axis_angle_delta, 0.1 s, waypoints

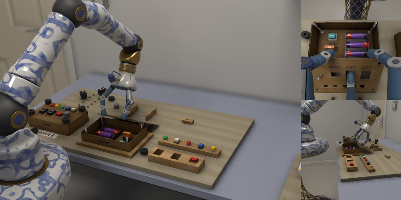R 461 -67 88, -53 0 -85, 41 87 -26, 71, tips 0 -47 147, 41 24 147, -31 18 147. Base. Camera -592 -832 766, 77 46 -44, 48 -87 -7

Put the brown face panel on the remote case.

position: -0.4 0.0 -0.6; rotation: -0.24 -0.93 -0.28 0.1; gripper: 7.1; thumb: 0.0 0.0 0.0; index: 0.0 0.0 0.0; middle: 0.0 0.0 0.1
base: 0.0 -0.1 0.0
